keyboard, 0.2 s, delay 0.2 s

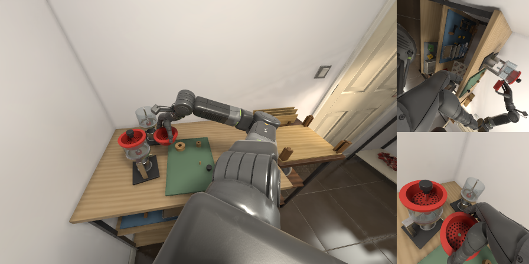R -163 414 472, -21 97 -16, -61 0 80, 96, tips 15 -19 120, 21 105 124, 4 104 126, -12 100 122, -27 97 106. L -260 530 -6, 45 -41 79, 8 -86 -50, 96, tips 15 12 123, 21 -106 124, 4 -106 125, -13 -107 122, -28 -104 102. Base. Head -63 41. Camera 1481, 0 65 76, 100 0 0

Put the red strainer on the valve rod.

R> a23 r24 w29 x3 thumb 1 0 0
